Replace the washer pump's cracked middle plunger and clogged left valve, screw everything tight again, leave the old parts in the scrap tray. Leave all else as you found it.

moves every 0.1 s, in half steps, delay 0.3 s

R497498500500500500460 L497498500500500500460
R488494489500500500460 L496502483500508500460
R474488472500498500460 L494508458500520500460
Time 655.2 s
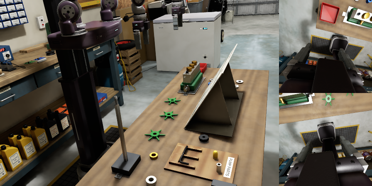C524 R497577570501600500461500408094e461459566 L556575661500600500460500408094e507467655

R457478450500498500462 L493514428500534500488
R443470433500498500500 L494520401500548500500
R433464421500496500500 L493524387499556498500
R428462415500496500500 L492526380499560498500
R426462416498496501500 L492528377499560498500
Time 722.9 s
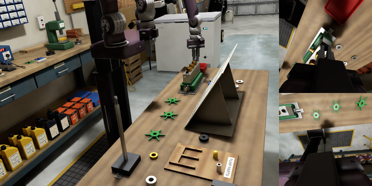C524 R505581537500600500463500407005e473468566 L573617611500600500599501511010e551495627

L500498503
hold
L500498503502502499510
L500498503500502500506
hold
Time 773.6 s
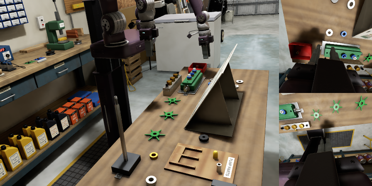C524 R505581537500600500463500407005e473469566 L590613605510599491450498414034e553496631

L509482423493516488500
L505488447495512491500
L503492469495506494500
L501494486
L499496496499502498500
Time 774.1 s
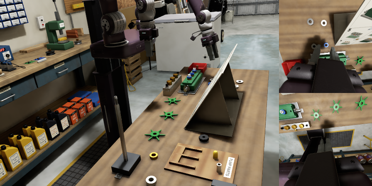C524 R505581537500600500463500407005e473469566 L593608580522596481434500425034e548498621

hold
hold
hold
B500498500
B500494500
B500487500
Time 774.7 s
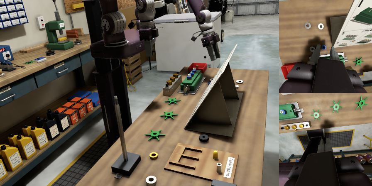C524 R505581537500600500463500407005e473469566 L594607576523595479432501427034e548498619

B500480500
L495498497500500500500 B500473500
B500466500
L497498500 B500460501
B500454501
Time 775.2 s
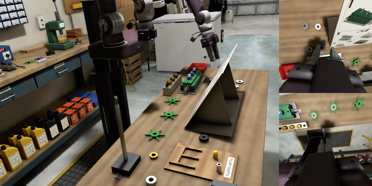C524 R502581532500600500463500407005e471469561 L591607571523595478432500427034e545498615

B500449500
B500444500
B501439500
B501436501
B500433501
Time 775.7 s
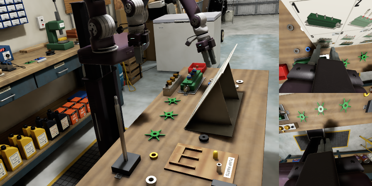C524 R492581510500600500463500407005e461469541 L580607550523595478432500427034e536498595

B500430500
B500428500
B500426501
B500426501
B500426500
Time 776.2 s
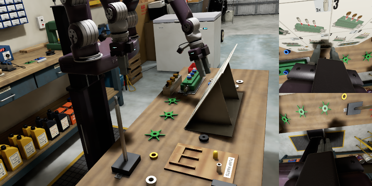C524 R476581478500600500463500407005e446469510 L565607518523595479432500427034e520498564

B500427500
B500429500
B500431501
B501434501
B501437500
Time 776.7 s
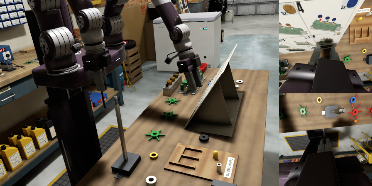C524 R459581442500600500463500407005e429469475 L548607482523595479432500427034e503498529

B500441500
B500447500
B500451501
B500457500
B500463500
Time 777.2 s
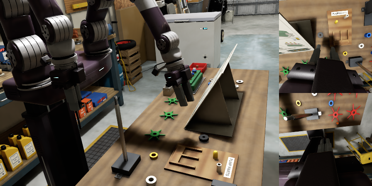C524 R445581412500600500463500407005e414469443 L533607452523595479432500427034e488498498

B500469500
B500475501
B500483500
B500490500
hold
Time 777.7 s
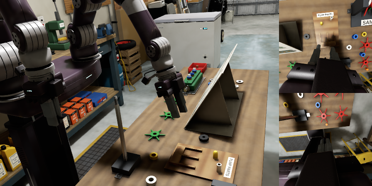C524 R436581393500600500463500407005e404469424 L524607434523595479432500426034e478498478

hold
hold
hold
hold
L513506487
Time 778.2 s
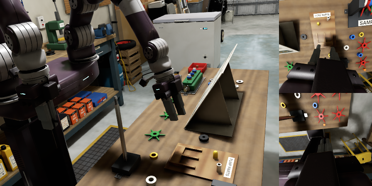C524 R434581391500600500464500407005e402469419 L523607431523595479432500426034e476498473

L531516475499500498500
L551528458
L563534448
L572538439497500497500
L575542436496498495500
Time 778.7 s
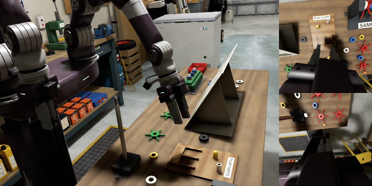C524 R434581390500600500463500407005e402469419 L527609427524595479432500426034e478501472

L565546444
L553550454496500495500
L533548471
L517540486
L506526495
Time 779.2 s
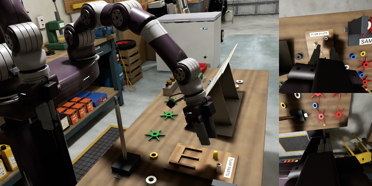C524 R434581390500600500463500407005e402469419 L545622411525594478433500426034e488524463

L502514499
L500506500
hold
hold
hold
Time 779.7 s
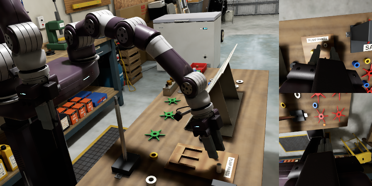C524 R434581390500600500463500407005e402469419 L549630408526594477433500426034e490538461

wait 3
L506518495
L513536487497498500500
L511542488
L505536496
L500526500
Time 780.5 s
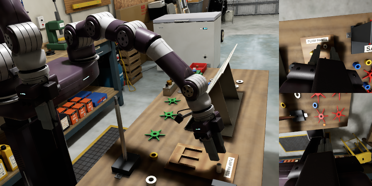C524 R434581390500600500463500407005e402469419 L550633407526594477433500426034e491541461

L498514501
L498506501
hold
hold
L498498501500500500466
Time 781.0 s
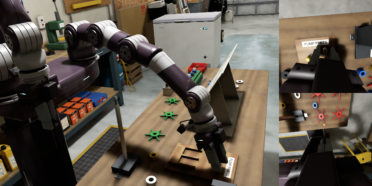C524 R434581390500600500463500407005e402469419 L551641406526594476433500425034e491552461

hold
hold
hold
hold
hold
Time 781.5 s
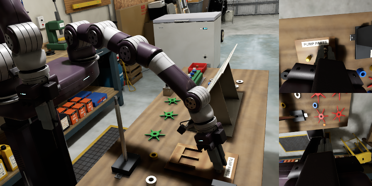C524 R434581390500600500463500407005e402469419 L551641406526593476433500425013e491553461

L500476503500506500500
L497450503503512500500
L496420501504524502500
L489404506505534503500
L470398517505542503500
L443410534505546503500
L415442551504546505500
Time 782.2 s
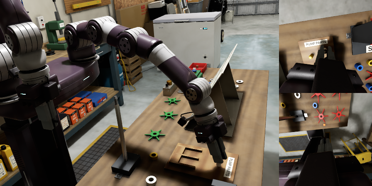C524 R434581390500600500463500407005e402469419 L551632406524594475427501432013e491544461

L397476564504546505500
L388496571501548504500
L388500571501548504500
L388498571500548503500
L388498568498548504500
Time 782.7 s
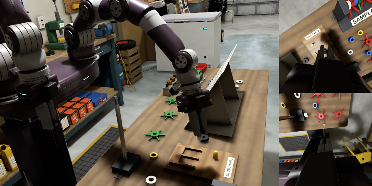C524 R434581390500600500463500407005e402469419 L534614415512595471406501466013e487515467

L391500566498546504500
L399500562499542506500
L418500551498534504500
L439500537496526501500
L462500523496516501500
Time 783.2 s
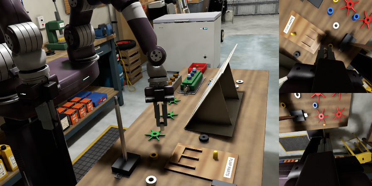C524 R434581390500600500463500407005e402469419 L506614433497595468400500509013e476502478

L480500514497508500500
L491500508499504498500
hold
hold
hold
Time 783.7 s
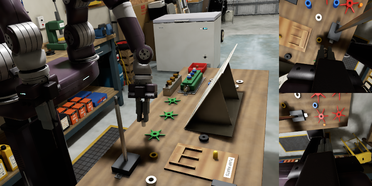C524 R434581391500600500463500407005e402469419 L492614441490594467404500529013e470500484

B500501500
B500506500
L498498501 B500513500
B500521500
B500527500
B500534500
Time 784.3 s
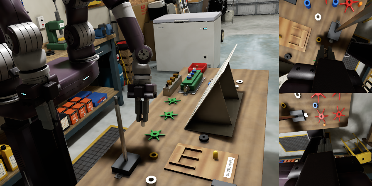C524 R434581391500600500463500407005e403469420 L492614442490594467404500529013e470500485

B500540500
B500546500
B499551500
B499556500
B500560500
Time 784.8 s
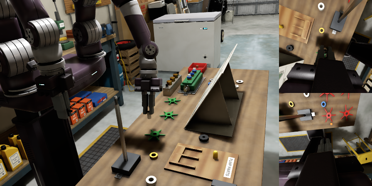C524 R441581405500600500464500407005e409469434 L498614456490594467404500529013e477500499

B500564500
B500568500
B500570500
B499572500
B499573500
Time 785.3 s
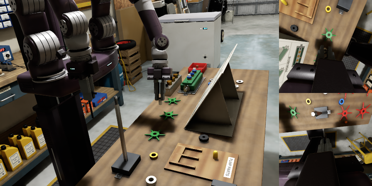C524 R454581433500600500463500407005e422469461 L512614484490594467404500529013e490500526

B500574500
B500574500
B499573500
B499571500
B500570500
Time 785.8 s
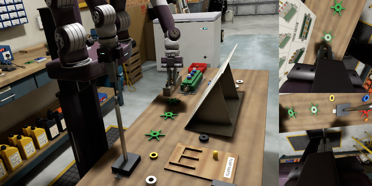C524 R471581468500600500463500407005e439469496 L528614519490594466404500529013e507500561

B500567500
B500563500
B500559500
B500555500
B499549500
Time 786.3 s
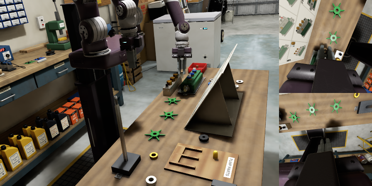C524 R488581502500600500463500407005e455469530 L545614553490594466404500529013e523500595

B499544500
B500537500
B500531500
B500525500
B500518500
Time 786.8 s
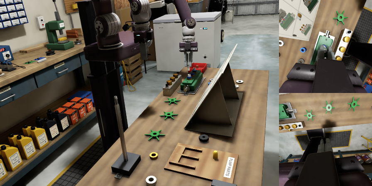C524 R500581528500600500463500407005e468469556 L557614579490594466404500529013e535500621

B500511500
hold
hold
L497500497501500502500
L498508501505500506500
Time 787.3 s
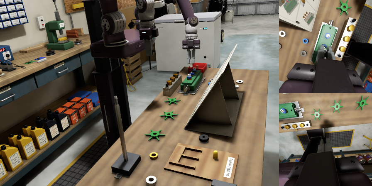C524 R505581539500600500463500407005e473469567 L562614590490594466404500529013e540500632

L502518506509500511500
L504516502501500502500
L506510498492500491500
hold
hold
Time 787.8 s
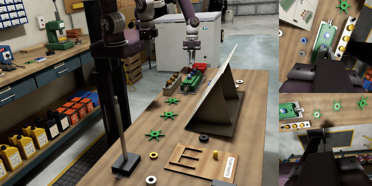C524 R505581538500600500463500407005e473469567 L562616590486594470405495529013e543501630

hold
hold
hold
hold
hold
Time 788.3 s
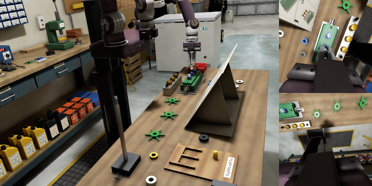C524 R505581538500600500463500407005e473469567 L563617589489594467404500529013e542503631

hold
L499502498
L497506497
L499508498
L498508501
L498508501
L498508501
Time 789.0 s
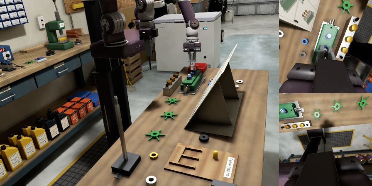C524 R505581538500600500463500407005e473469567 L563618589489594467404500529013e542503630

L498508501
L498508501
L498510501
L498510501
L498496501
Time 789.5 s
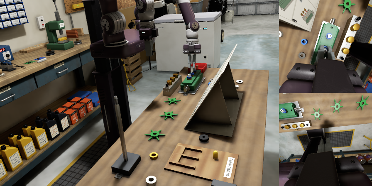C524 R505581538500600500463500407005e473469567 L563621589489594467404500529013e543506629

hold
L500494503
hold
hold
hold
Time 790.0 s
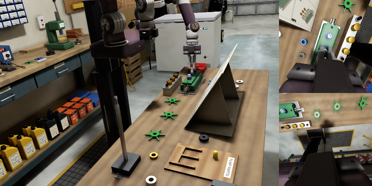C524 R505581538500600500463500407005e473469567 L563621589489594467404500529013e543506629

L500500503
L501502504
hold
L498502504
L497502503
hold
L498500501
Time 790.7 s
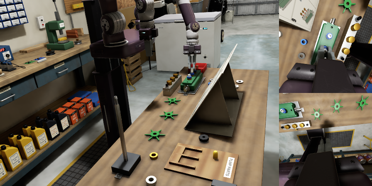C524 R505581538500600500463500407005e473469567 L563622589489593466404499530013e543507630

L499498498
L500498500
L501498502
hold
L501498502
